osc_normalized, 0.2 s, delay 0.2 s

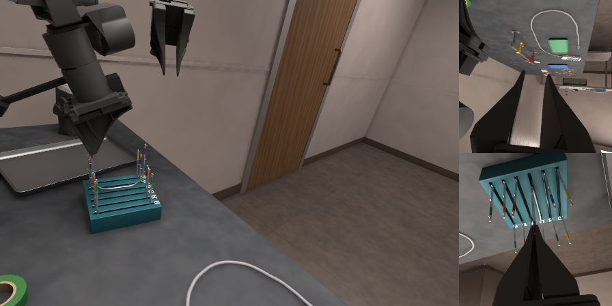R 297 -11 987, 31 21 -93, -57 82 0, 1. L 395 118 1133, 32 -66 -68, 92 39 5, 24. Camera 536 -435 1231, 2 91 -42, 98 7 20

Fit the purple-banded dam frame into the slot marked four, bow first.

[0.002, 0.001, -0.028, -0.002, -0.003, 0.010, 1.00, 0.000, 0.000, 0.000, 0.000, 0.000, 0.000, 0.35]
